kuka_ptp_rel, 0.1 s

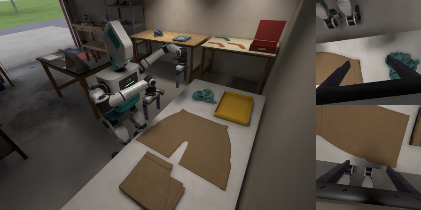R joints 107 27 -88 98 -74 97 -107, 431 -87 154, 0 0 -100, -1 -100 0, 128. L joints 135 49 -117 92 -62 97 -142, 456 296 221, 0 0 -100, -1 100 0, 128. Torso joints 263. Base. Camera 973 -740 872, -48 63 -61, 82 57 -5

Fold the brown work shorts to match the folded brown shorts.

R: PTP_REL {A1 0.11, A2 0.97, A3 -0.16, A4 0.76, A5 0.06, A6 -0.03, A7 2.23}
R: GRIP(88.0)
L: PTP_REL {A1 -0.23, A2 -0.69, A3 -0.09, A4 -0.45, A5 0.20, A6 -0.37, A7 2.60}
L: GRIP(88.0)
